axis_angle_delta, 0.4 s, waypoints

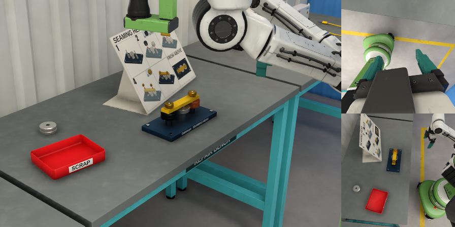R 281 -378 252, 0 0 -100, 0 -100 0, 94. Base. Camera 28 1114 797, 32 -85 -43, -93 -36 1

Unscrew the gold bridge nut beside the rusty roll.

position: -0.1 -0.1 0.0; rotation: 0.50 -0.86 -0.11 0.1
base: 1.8 0.6 0.9
